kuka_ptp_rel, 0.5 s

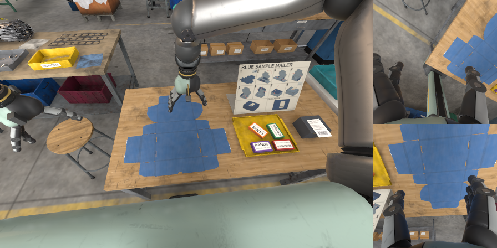R joints 119 15 -115 100 -69 25 83, 512 -51 1059, 0 0 -100, 0 100 0, 126, tips 0 -75 145, 23 74 147, 0 74 147, -23 74 147. L joints -6 128 3 124 -59 27 -105, 413 412 1097, 6 -4 -100, 49 -87 6, 126, tips 0 76 145, 23 -102 129, 0 -74 147, -23 -102 129. Torso joints 771. Base. Head -6 56. Camera 125 -6 1486, 55 -6 -83, -10 -99 0

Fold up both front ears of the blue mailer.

R: PTP_REL {A1 -0.03, A2 0.06, A3 -0.05, A4 -0.03, A5 0.03, A6 -0.01, A7 -0.09}
L: PTP_REL {A1 15.47, A2 -10.68, A3 -18.83, A4 1.70, A5 -1.02, A6 -6.35, A7 28.15}
